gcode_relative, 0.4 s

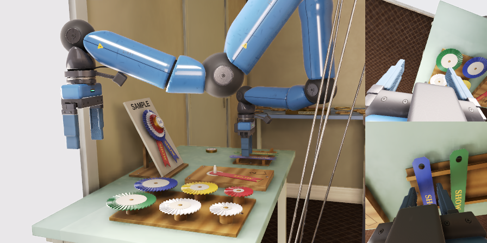R 296 -376 43, -1 0 -100, -11 -99 0, 46. L 578 343 228, 0 0 -100, 0 -100 0, 94. Base. Camera 143 1074 375, 27 -95 -14, -96 -27 -4

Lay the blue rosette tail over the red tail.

T1 G91 G1 X0.1 Y-0.2 Z-10.4
